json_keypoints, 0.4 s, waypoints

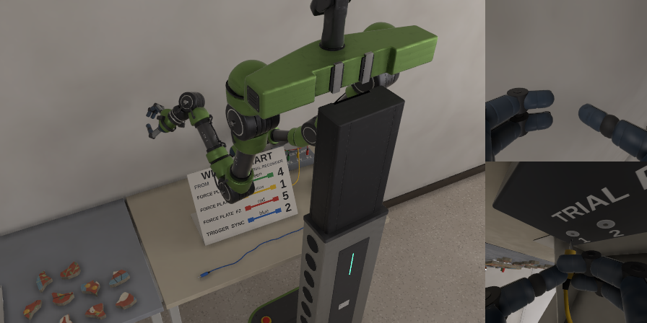R 519 99 92, -41 65 -64, -72 -66 -21, 0, tips 0 -7 130, 12 1 128, -12 11 132. L 622 388 432, 83 43 -35, -55 55 -63, 22, tips 0 20 129, 12 -19 131, -12 -19 130. Base. Camera -890 757 1487, 68 -35 -65, -48 -88 -3
{"right": {"points": [568.2, 20.7, 168.2, 525.8, 105.5, 94.0, 511.5, 92.2, 89.7], "thumb": [0.0, -7.4, 129.6], "index": [11.5, 0.5, 127.9], "middle": [-11.5, 11.3, 132.3]}, "left": {"points": [522.1, 337.1, 474.1, 610.4, 400.0, 418.5, 633.7, 376.7, 445.4], "thumb": [0.0, 20.2, 129.4], "index": [11.5, -19.5, 130.6], "middle": [-11.5, -19.4, 130.3]}, "base": [0.0, 0.0, 0.000]}

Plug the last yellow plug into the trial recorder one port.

{"right": {"points": [567.6, 22.8, 160.8, 525.4, 107.5, 86.3, 511.1, 94.2, 82.1], "thumb": [0.0, -1.8, 127.5], "index": [11.5, -0.8, 126.2], "middle": [-11.5, -4.3, 121.3]}, "left": {"points": [522.7, 336.5, 474.1, 610.8, 399.6, 418.3, 634.4, 376.1, 445.5], "thumb": [0.0, 21.0, 129.6], "index": [11.5, -19.5, 130.7], "middle": [-11.5, -20.1, 130.2]}, "base": [0.2, -0.1, 0.000]}
